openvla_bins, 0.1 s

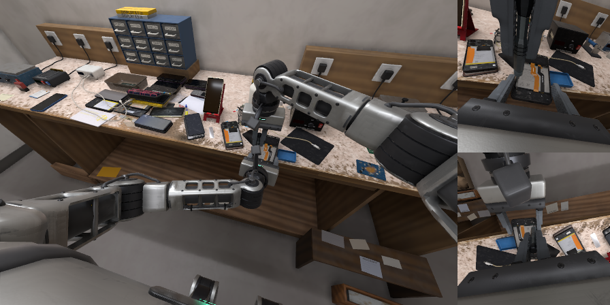R 94 -35 550, 0 66 75, -97 -17 15, 11. L 125 18 610, 34 -40 85, 93 28 -24, 74. Camera 508, 0 -66 -75

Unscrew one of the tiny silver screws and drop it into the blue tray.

128 128 128 128 158 162 0 128 128 128 128 128 128 149
